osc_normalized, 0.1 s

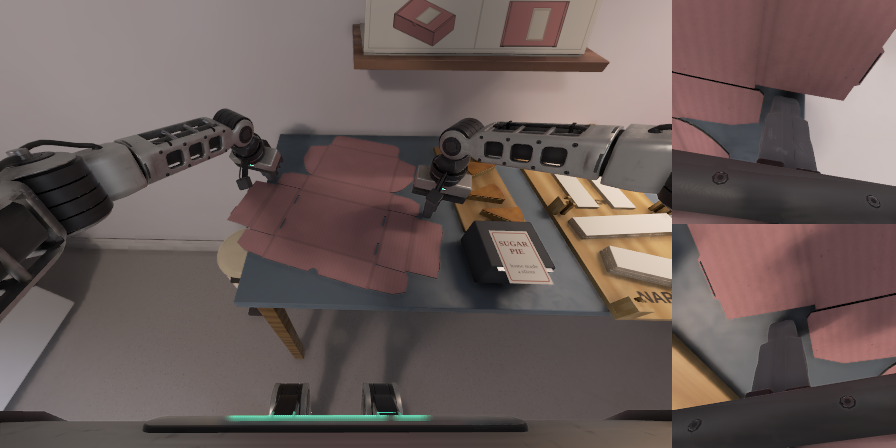R 509 -229 12, 0 0 -100, 31 95 0, 0. L 637 179 15, 35 -12 -93, 31 95 0, 0. Base. Head 0 53. Camera 113 0 490, 60 0 -80, 0 -100 0

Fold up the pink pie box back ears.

[-0.019, 0.025, 0.000, 0.000, 0.000, 0.000, 1.00, -0.036, -0.001, 0.007, 0.014, 0.042, 0.000, 0.99, 0.000, 0.000, 0.000, 0.000, 0.000]
